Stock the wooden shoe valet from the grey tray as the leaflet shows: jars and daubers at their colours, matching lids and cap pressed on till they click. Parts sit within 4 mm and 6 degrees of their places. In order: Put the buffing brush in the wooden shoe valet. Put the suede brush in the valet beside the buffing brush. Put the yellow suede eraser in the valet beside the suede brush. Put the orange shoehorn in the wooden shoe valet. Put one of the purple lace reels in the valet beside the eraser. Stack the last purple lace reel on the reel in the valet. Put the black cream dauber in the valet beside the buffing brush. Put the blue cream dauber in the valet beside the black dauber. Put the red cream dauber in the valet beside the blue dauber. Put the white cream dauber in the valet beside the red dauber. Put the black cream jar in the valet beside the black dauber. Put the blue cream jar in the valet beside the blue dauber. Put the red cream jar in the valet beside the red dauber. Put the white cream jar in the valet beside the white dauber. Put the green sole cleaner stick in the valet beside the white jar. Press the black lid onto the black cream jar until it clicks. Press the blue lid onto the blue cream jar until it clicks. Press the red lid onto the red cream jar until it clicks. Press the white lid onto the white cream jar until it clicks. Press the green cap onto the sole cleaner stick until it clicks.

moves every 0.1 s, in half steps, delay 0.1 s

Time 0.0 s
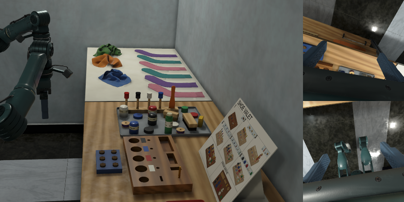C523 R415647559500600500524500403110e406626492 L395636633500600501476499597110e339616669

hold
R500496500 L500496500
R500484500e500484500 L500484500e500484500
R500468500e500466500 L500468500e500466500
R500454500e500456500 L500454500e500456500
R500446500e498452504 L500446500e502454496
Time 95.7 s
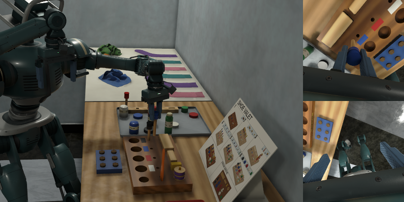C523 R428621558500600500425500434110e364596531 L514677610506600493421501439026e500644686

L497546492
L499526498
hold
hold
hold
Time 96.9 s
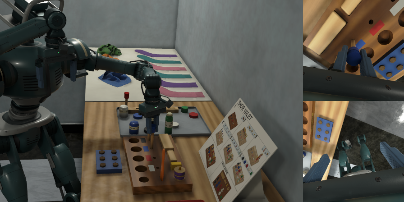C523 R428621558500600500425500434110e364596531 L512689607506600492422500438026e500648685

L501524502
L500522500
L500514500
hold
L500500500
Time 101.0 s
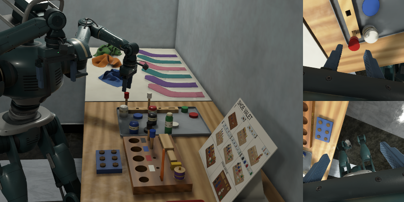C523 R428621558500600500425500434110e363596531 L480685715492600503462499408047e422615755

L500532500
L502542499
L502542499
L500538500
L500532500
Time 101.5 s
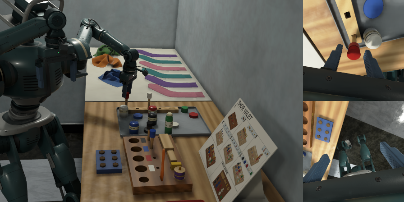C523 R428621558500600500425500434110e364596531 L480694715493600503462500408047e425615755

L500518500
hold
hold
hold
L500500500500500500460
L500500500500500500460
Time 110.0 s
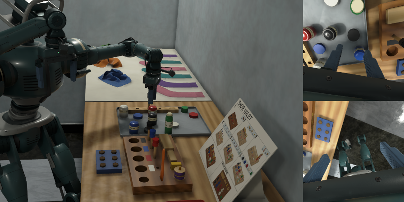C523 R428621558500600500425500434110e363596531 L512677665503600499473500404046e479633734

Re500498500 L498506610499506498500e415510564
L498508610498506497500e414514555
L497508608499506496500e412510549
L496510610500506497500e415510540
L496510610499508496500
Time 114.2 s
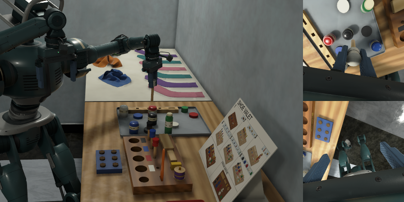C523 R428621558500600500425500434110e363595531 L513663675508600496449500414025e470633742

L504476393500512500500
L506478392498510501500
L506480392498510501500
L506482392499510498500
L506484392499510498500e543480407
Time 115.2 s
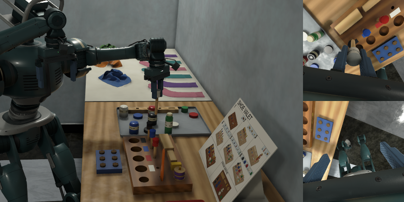C523 R428621558500600500425500434110e363595531 L515654617506600494433500426025e499626693

L507506391499510498500
L506514392499510498500
L507524394499510498500
L506538399499510498500
L506552406499510498500
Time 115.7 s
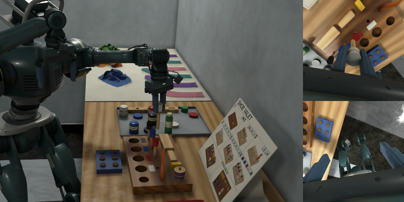C523 R428621558500600500425500434110e363595531 L517658589506600494426500432025e499624666

L506568419497508500500
L506582434497506500500
L505590456500506500500
L504590475
L503572490
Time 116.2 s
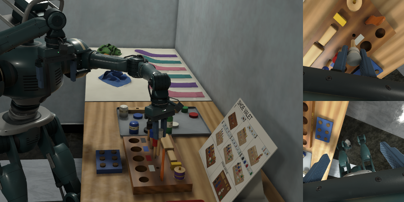C523 R428621558500600500425500434110e363595531 L518677571505600494422500437025e494631647

L503552498
L502526499
L500510500
hold
hold
L501502502
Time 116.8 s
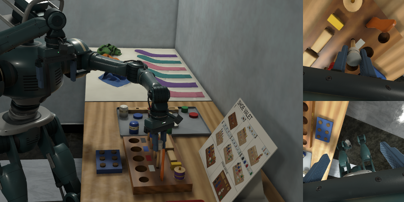C523 R428621558500600500425500434110e363595531 L518687570506600493422500437025e493636646

L501506502
L500510500499500498500
L500514500
L500518500
L500522500
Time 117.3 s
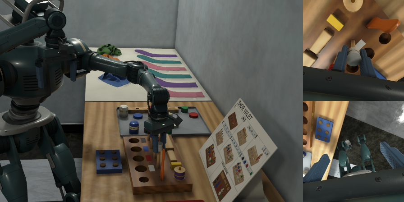C523 R428621558500600500425500434110e363595531 L518689570506600493422500437025e493637646

L500524500
L500522500
L500514500
hold
hold
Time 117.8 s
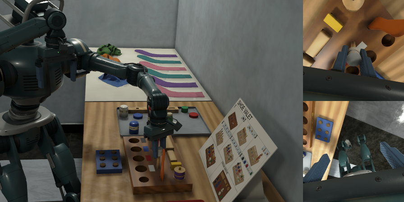C523 R428621558500600500425500434110e363595531 L518694570506600493422501437025e493640646

hold
L500500500500500500540
L500500500500500500540
L500500500500500500540
hold
hold
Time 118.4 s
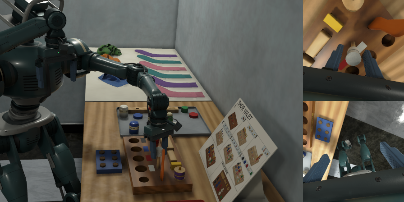C523 R428621558500600500425500434110e363595531 L518694570506600493422501437048e493640646

hold
hold
hold
L500480503
L500446507
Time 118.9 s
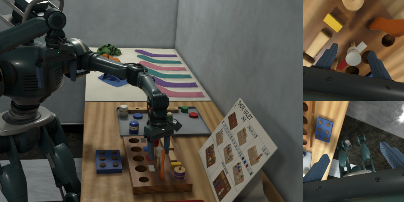C523 R428621558500600500425500434110e363595531 L518694570506600493422501437066e493640646

L500430527500498500500
L498440561500496500500
L499458590501494502500
L498474603501494502500
L497486604501494502500
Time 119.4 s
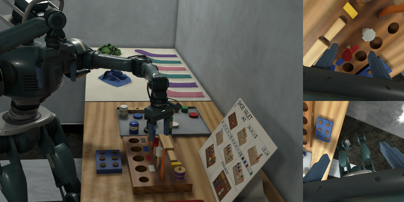C523 R428621558500600500425500434110e363596531 L518680584507600493424501435066e498634659

L495492605500494500500
L496496607501494502500
L497500608501494502500
L496504607501494502500
L496504607501492502500
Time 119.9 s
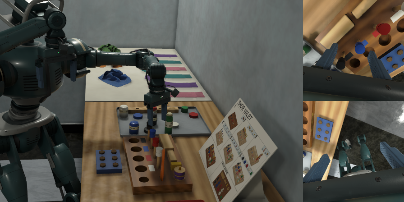C523 R428621558500600500425500434110e363596531 L517678613507600493428501431066e501635687

L498504606501492502500
L498506606501494502500
L496508607500494500500
L495510605500494500500
L497512604501494502500
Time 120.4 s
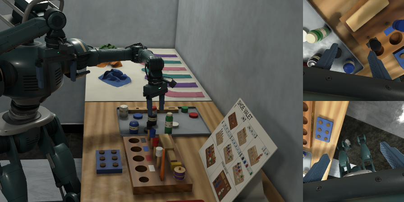C523 R428621558500600500425500434110e363596531 L516680641508599493432500426066e493635714

L498514603501494502500
L498518603501494502500
L497522604500494500500
L497532601500494500500
L498542596500494500500
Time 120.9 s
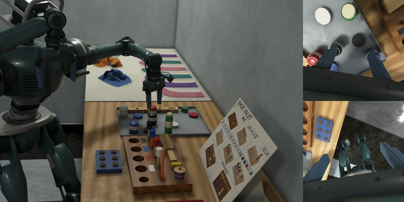C523 R428621558500600500425500434110e363596531 L515685668508600494436500423066e477633736

L497554577e448494540
L499564550500496500500
L500552524
L500528510
hold
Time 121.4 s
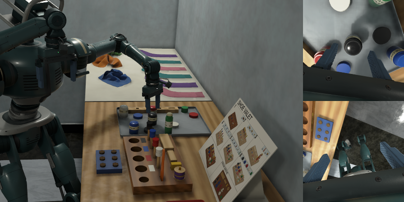C523 R428621558500600500425500434110e363595531 L515698683508600494439500421066e465631745

hold
hold
L500514500
L500528500503500500500
L500536500
L500538500500500500500
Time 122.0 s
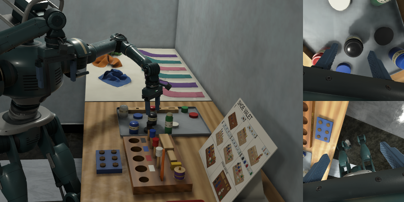C523 R428621558500600500425500434110e363595531 L515701683508600495439500421066e466631745

L500536500
L500528500
L500516500
L498506501
hold
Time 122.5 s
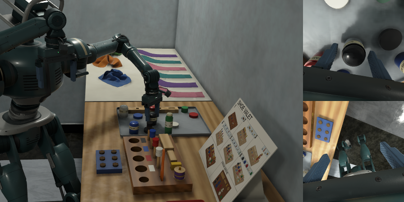C523 R428621558500600500425500434110e363595531 L515709683507600495439500421066e468631743

hold
L502500499500500500460
L502500499500500500460
L500500500500500500460
L500500500500500500460
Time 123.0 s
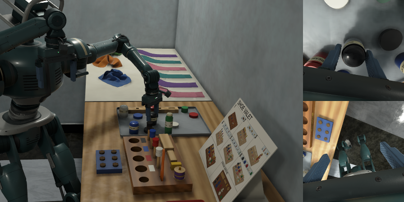C523 R428621558500600500425500434110e363595531 L515710683507600495439500421047e468631743

L500500500500500500490
L500500500500500500490
L500500500500500500490
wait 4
L498472494
L495442486500498500500
L487426465500490500500
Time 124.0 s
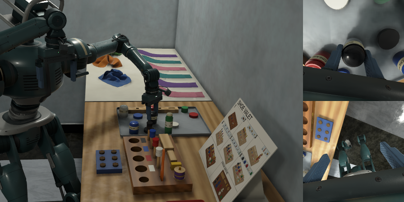C523 R428621558500600500425500434110e363595531 L514706682508600495439500421045e467631744

L479428441500484500500
L471442420500480500500
L466460409501476502500
L465474401500474500500
L465484397498472501500
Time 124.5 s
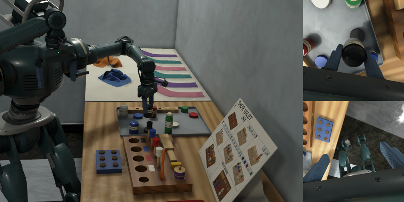C523 R428621558500600500425500434110e363595531 L507691664508600496454500411045e475632738

L465492397498472501500
L463498398500472500500e566512410
L463506398500474500500e558510403
L464512400500474500500e551510396
L467528410498476501500
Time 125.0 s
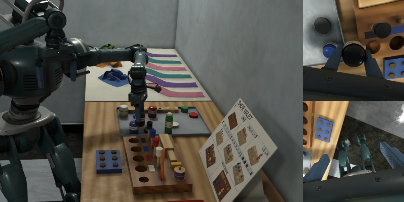C523 R428621558500600500425500434110e363595531 L498690636508600498477500403045e492636716

L473540428497480500500
L484544457497488500500
L494540485500496500500
L499524498
L500508500
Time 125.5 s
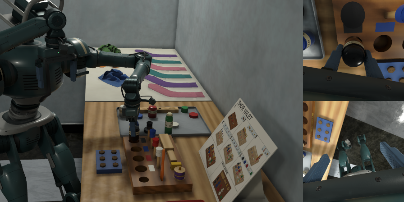C523 R428621558500600500425500434110e363595531 L493700623508600499489500401045e498641699

hold
hold
L501504502
L502508499500498500500
L502510499
L500512500
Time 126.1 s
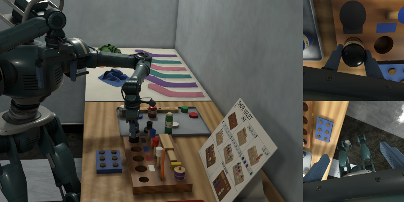C523 R428621558500600500425500434110e363595531 L493701623508600499490499401045e498642699

L500516500
L500520500
L500522500
L500522500
L500514500
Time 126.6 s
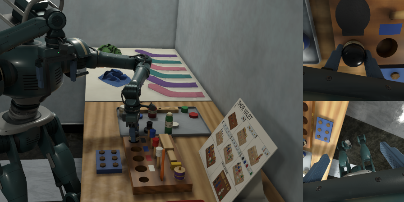C523 R428621558500600500425500434110e363595531 L493706623508600499490500401045e498644699

hold
hold
L500500500500500500521
hold
hold
hold
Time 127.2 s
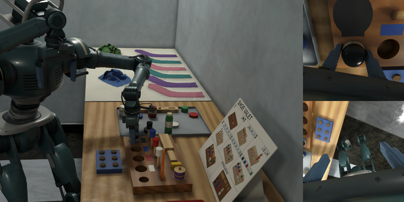C523 R428621558500600500425500434110e363595531 L493707623508600499490499401055e498644698

hold
hold
L500494500
L500468503
L500440507500502500500
L499436533500510503500
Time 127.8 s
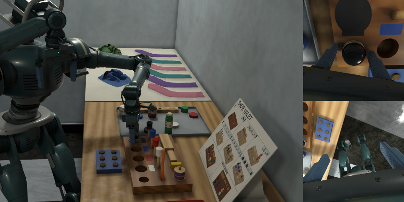C523 R428621558500600500425500434110e363595531 L493705623508600499490500401066e498643699

L499450563501516504500
L497470584502520506500
L497486591502522506500
L497500594503522508500
L497508591503522508500
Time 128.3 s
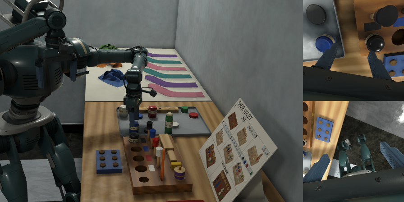C523 R428621558500600500425500434110e363595531 L493694640505600498475499403066e492638716

L498522576502518506500
L499530553501514504500
L500522527
hold
L500502500
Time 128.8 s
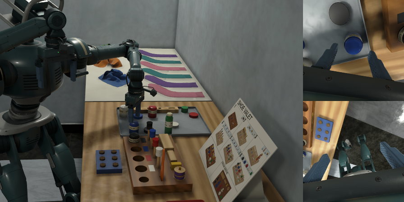C523 R428621558500600500425500434110e363595531 L492698657500600499461499408066e481635732

hold
L500502500
L499514498502500499500
L499528498
L499536498
L500538500
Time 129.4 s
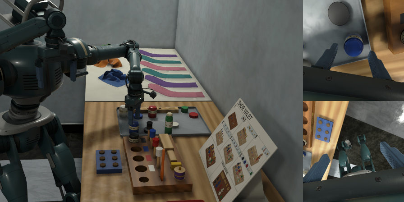C523 R428621558500600500425500434110e363595531 L492702657501600500462500408066e482635731

L500536500
L500530500
L500518500
hold
hold
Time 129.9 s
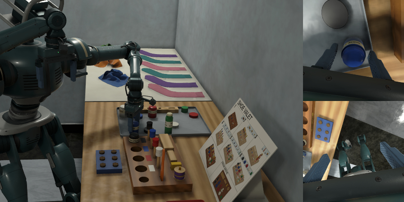C523 R428621558500600500425500434110e363595531 L492710657501600500462500408066e483637729

hold
L500500500500500500460
L500500500500500500460
L500500500500500500460
L500500500500500500460
L500500500500500500490
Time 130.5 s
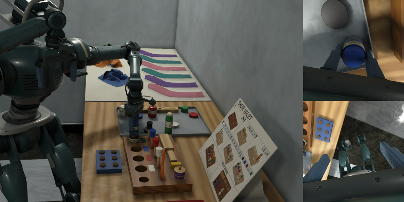C523 R428621558500600500425500434110e363595531 L492710657501600500462500408046e483637729

L500500500500500500490
L500500500500500500490
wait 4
L500474497
L501446492
L502426476
L502422459
